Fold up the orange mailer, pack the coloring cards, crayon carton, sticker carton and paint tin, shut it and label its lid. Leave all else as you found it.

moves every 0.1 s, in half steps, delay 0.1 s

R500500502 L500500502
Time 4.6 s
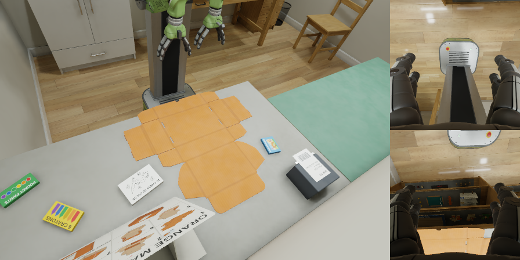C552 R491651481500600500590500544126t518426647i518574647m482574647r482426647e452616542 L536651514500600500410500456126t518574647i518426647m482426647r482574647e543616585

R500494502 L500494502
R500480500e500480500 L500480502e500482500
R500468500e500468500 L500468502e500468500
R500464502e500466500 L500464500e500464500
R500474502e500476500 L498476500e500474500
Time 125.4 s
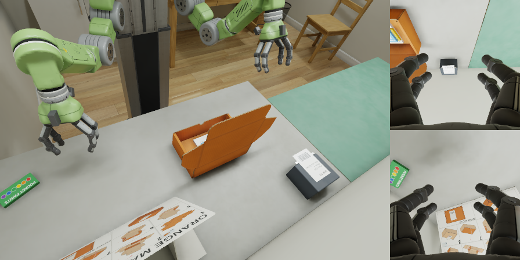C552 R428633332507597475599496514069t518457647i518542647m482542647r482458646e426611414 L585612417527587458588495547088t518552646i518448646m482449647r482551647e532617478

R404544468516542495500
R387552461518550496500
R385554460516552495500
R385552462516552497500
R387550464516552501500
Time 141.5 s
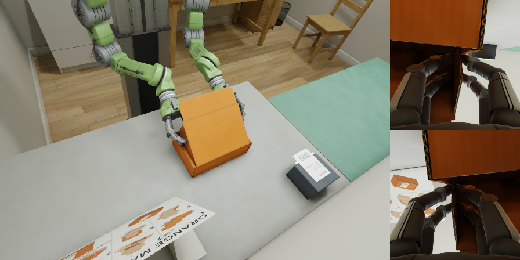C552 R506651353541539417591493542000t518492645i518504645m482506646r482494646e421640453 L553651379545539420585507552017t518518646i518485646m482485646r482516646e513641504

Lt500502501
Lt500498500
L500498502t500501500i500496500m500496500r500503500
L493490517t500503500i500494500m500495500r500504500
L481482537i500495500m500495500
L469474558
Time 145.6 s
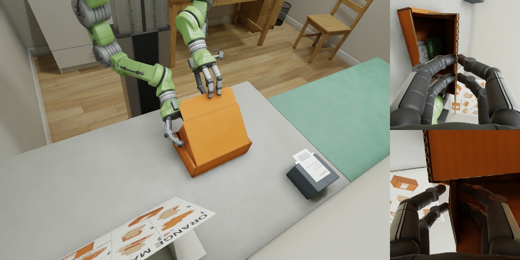C552 R506651353541539418591493542025t519476647i518517646m482518647r482482647e421640453 L527625385538561431529421446000t518509646i518496645m482496645r482509645e514628493

R493490517t500502500
R483482537m500503500
R471472556
R460466565502500502500
R441472529519496516500
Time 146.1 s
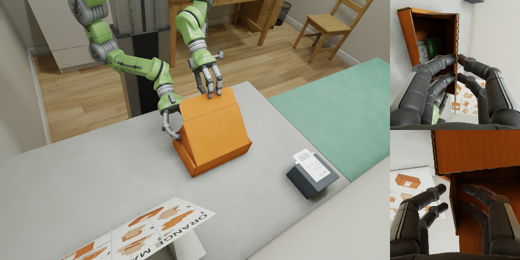C552 R501647362541540418591494542027t519478647i518521646m482521647r482479647e412637458 L527625385538561431529421446000t518509646i518496645m482496645r482509645e514628493

R425484482538492531500
R428486452551490536500
R439484437559492537500
R460478424557496533500t500496500i500504500m500504500r500496500
R493472409546500524500t500491500i500510500m500510500r500490500
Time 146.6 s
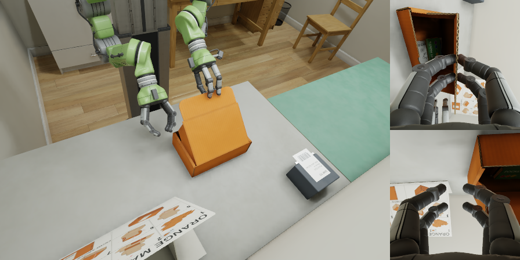C552 R484644356531574441588500547027t519478647i518521646m482521647r482479647e426633450 L527625386538561431529421446000t518509646i518496645m482496645r482509645e514628493

R524468400533500517500t500486500i500515500m500515500r500485500
R541468395523500512500t500484500i500516500m500516500r500484500
R554472404517502509500i500512500
R570480428513502509500
R586492455511500507500
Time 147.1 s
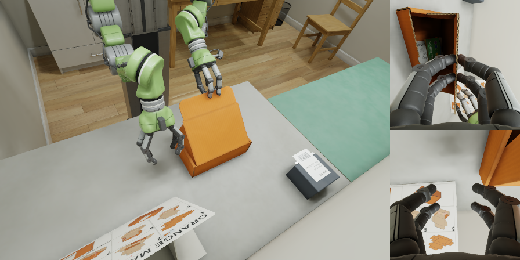C552 R492637328517593468588500547064t519460647i518539647m482539647r482461647e451612406 L527625386538561431529421446000t518509646i518496645m482496645r482509645e514628493

R604502483509500507500
R614510505510500505500r500499500
R617514518508500505500
R612520527508500505500
R601526538510500505500
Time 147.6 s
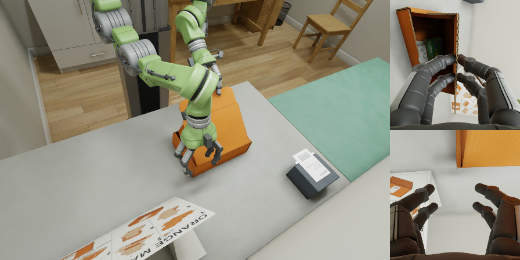C552 R521640327510597479588501547066t519459647i518541647m482540647r482459647e470600397 L527625386538561431529421446000t518509646i518496645m482496645r482509645e514628493

R593530546510500503500
R588532549510500503500 Li500527482m500528482r500471483
R572536550508500503500
R535540543504498500500
R505538531502498500500
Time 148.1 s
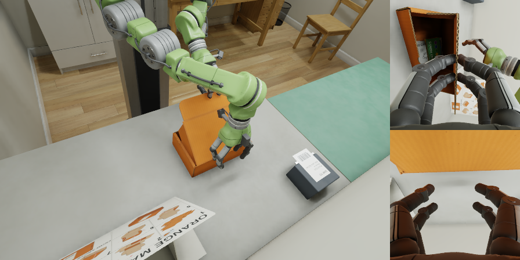C552 R544648339505599488588501547066t519459647i518541647m482540647r482459647e483595399 L527625386538561431529421446000t518509646i518496645m482496645r482509645e514628493

R495520516
R496504506500500498500
R498500502
hold
hold
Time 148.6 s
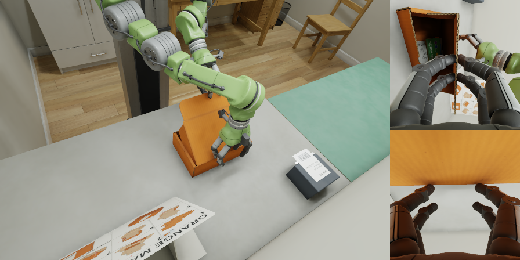C552 R543652342506599489588500547066t519459647i518541647m482540647r482459647e482597400 L527625386538561431529421446000t518509646i518496645m482496645r482509645e514628493

hold
R496498502
hold
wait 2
R498500504 L500506504481500490500
R498502506i500499500 L501512506460500479500
